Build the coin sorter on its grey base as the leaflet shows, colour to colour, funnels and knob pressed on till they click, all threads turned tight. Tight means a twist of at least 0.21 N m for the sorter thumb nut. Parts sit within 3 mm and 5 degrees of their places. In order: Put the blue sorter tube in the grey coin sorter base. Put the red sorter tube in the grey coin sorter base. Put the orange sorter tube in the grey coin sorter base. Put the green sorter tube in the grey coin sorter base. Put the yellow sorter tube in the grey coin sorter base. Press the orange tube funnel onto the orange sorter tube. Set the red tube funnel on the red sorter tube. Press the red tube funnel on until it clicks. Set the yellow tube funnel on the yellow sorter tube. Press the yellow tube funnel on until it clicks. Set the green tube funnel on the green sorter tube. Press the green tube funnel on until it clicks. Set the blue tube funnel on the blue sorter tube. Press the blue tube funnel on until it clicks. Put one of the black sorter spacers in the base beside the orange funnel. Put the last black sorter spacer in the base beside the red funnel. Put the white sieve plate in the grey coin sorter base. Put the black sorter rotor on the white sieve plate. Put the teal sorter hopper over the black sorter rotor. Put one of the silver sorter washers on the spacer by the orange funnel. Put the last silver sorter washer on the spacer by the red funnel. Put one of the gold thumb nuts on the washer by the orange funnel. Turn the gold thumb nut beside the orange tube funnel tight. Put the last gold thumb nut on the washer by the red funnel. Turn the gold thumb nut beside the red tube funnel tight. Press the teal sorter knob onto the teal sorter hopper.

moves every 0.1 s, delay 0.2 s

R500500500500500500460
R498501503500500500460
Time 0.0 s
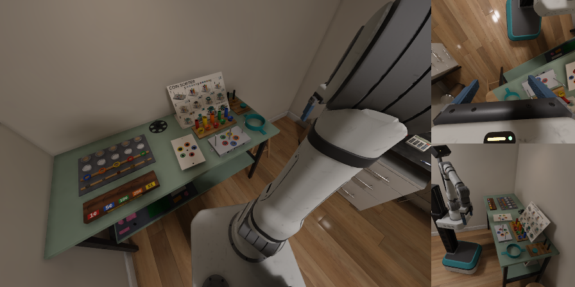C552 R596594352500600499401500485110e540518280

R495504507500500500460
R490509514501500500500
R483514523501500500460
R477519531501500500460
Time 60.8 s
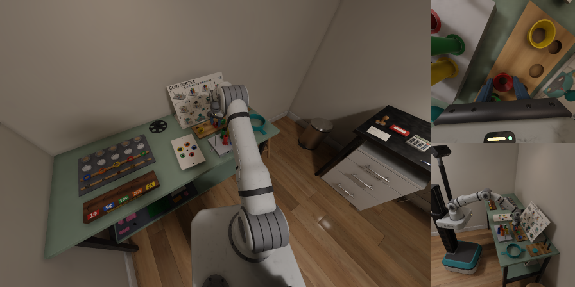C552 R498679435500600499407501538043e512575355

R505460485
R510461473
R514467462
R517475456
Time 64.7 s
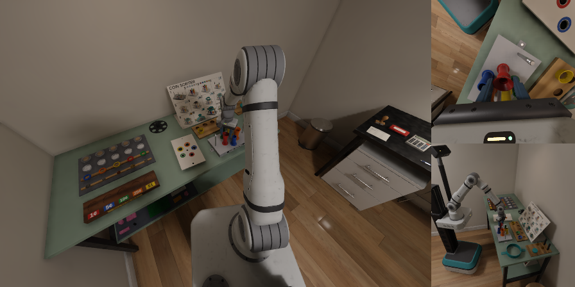C552 R513664395501600500408501538043e520540330

R498505498
R498503498
R498501498
R499501499
hold
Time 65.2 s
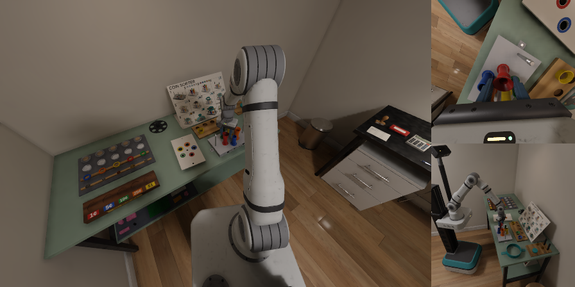C552 R513664395501600500408501538043e520539329

R500501499
hold
R500501499501500499500
R500500500502500498500
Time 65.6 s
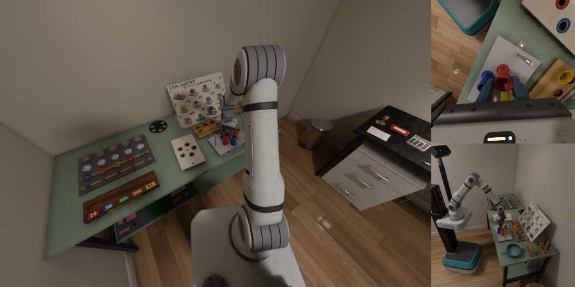C552 R513664394501600500408501538042e521539329

R499498500504499497500
R499497500506499495500
R500495500508500492500
R502494500508500491500
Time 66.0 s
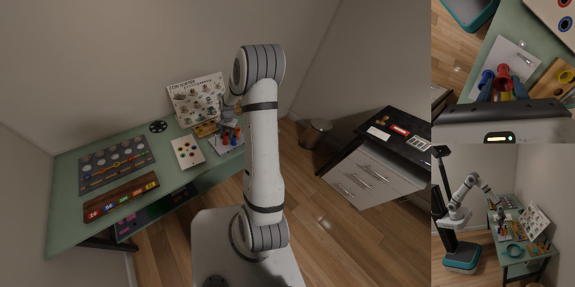C552 R513664394503600503408502538042e520538328

R501494500508499492500
R501495501507499493500
R500496500506500495500
R500498500504500497500
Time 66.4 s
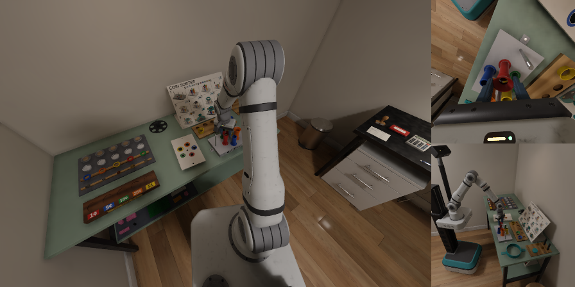C552 R514661394516597516408509538042e516535323

R500499500
hold
hold
hold
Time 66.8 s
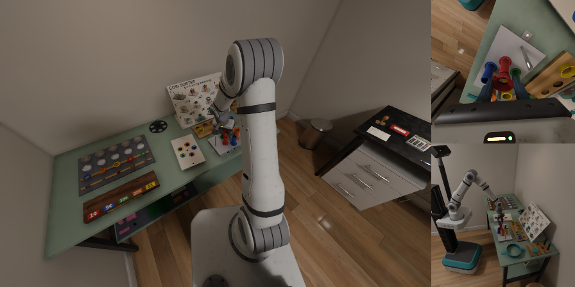C552 R514661395520596520408511538042e515535322

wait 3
R500501499498500501500
R500503499496501502500
R500505499
R500505500
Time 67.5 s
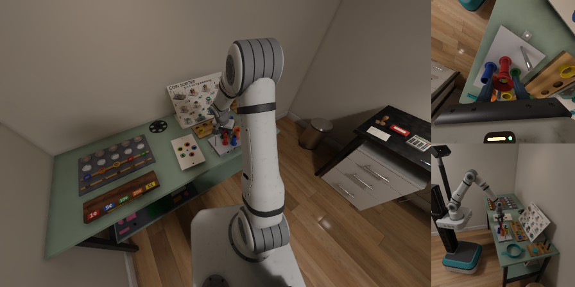C552 R514661395519596519408511538042e516535322

R500504500
R501504500
R501504500
R500504500
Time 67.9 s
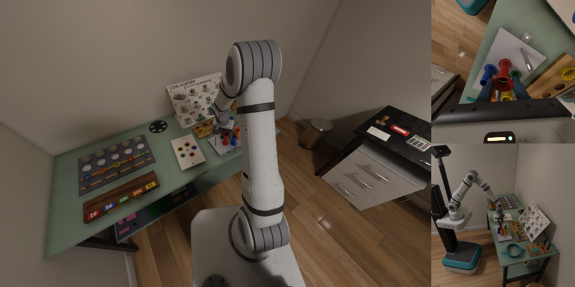C552 R514663394518597517408511539042e516536324

R500503500
R500502500
R500501500
hold
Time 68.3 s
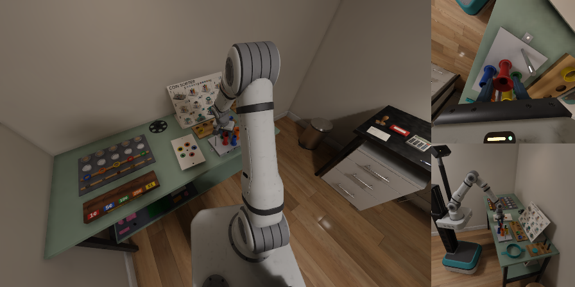C552 R514665394518597517408511539042e515537325

hold
R500500500500500500510
R500500500500500500508
hold
hold
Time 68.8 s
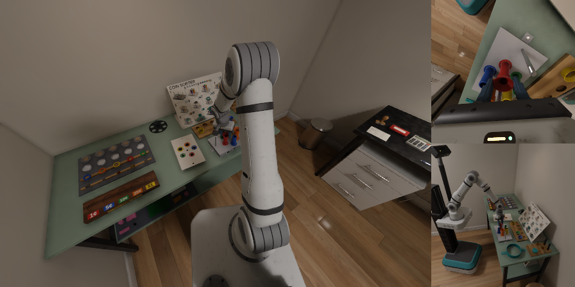C552 R514665394519597517408511539046e515537325

hold
R500498499497500503500
R500495499494500506500
R500493500492500508500
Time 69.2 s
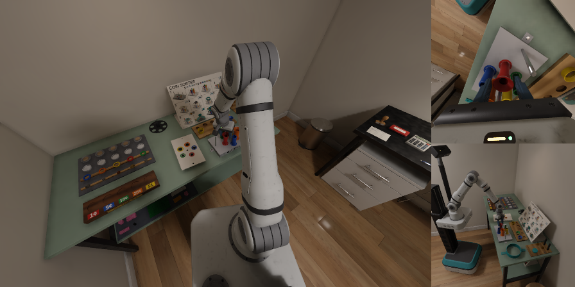C552 R514665394518597516408511538050e515537325

R499492500491501510500
R498492500492501509500
R499494500493500507500
R500497499496500504500
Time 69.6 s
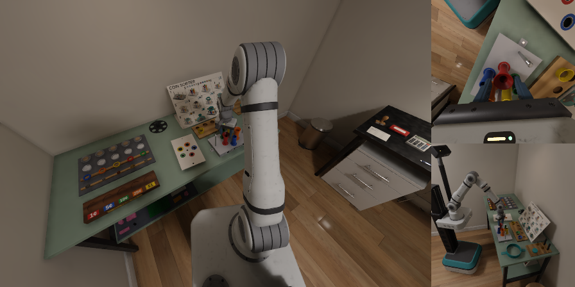C552 R513661394504600503408503539050e520537326

hold
hold
hold
R500500500500500500487
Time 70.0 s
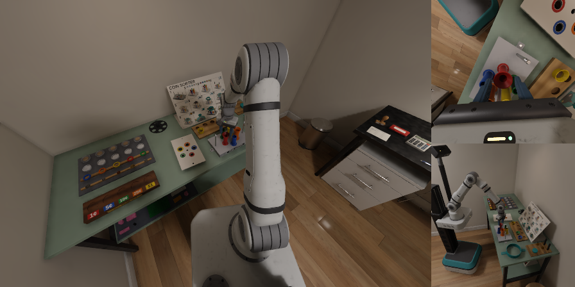C552 R513661394501600500408501538050e521538327

hold
hold
hold
hold
R500503500
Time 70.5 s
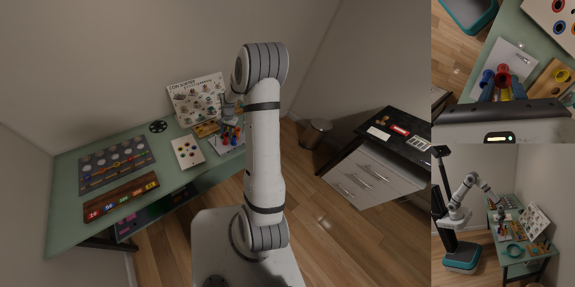C552 R513661394501600500408501538037e521538327

R500505500
R500506500
R500506500
R500509500
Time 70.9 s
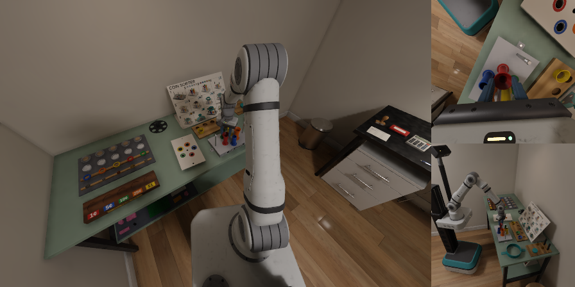C552 R513662394501600500408501538037e521538328

R500512500
R500514500
R500516500
hold
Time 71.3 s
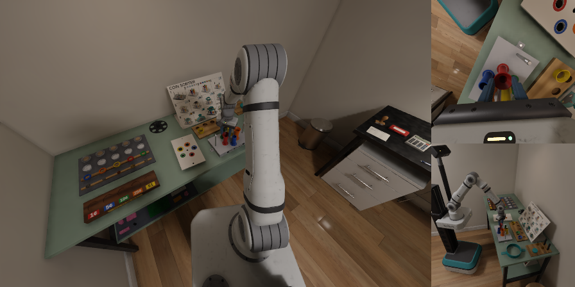C552 R513662395501600500408500538037e521539329

R500514500
R500511500
R500507500
R500501500
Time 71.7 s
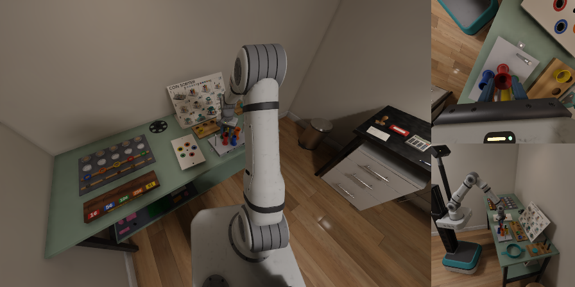C552 R513662395501600500408501538037e521539329

R500497500
R500496500
hold
hold
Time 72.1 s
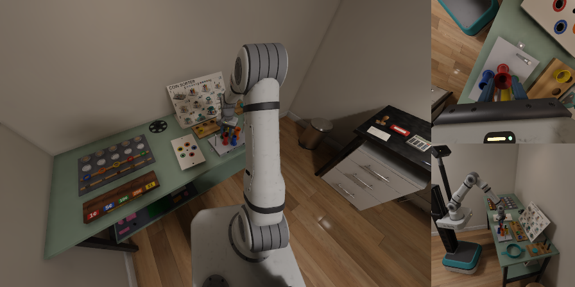C552 R513661394501600499408501538037e521538327

hold
R499495500500499500517
R496490502500498500500
R487486509500496500500
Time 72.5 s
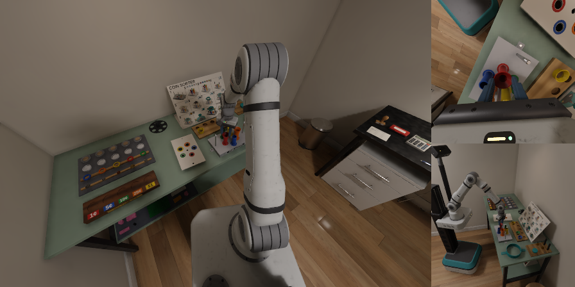C552 R513661394501600500408501538037e521538327

R477486516500493500500
R467493523500490500500
R460500527500488500500
R456504530500488500500
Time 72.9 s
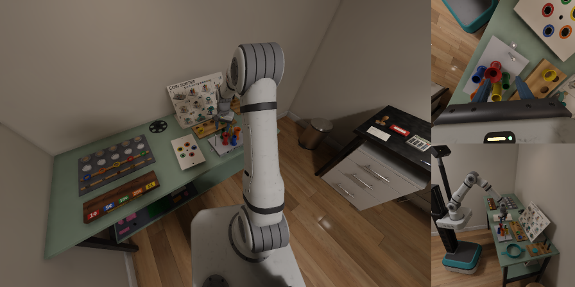C552 R506655399501600500405501531054e519538327

R456505530500488500500
R457507529500488500500
R458511528501488501500
R462519525501488501500
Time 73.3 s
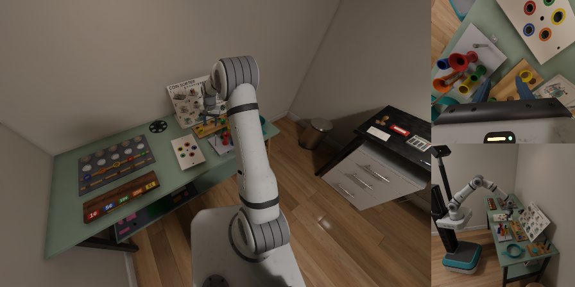C552 R485657413501600499401501511054e507550337

R470526521500489500500
R482530513500491500500
R492529506501493501500
R498520501501496501500
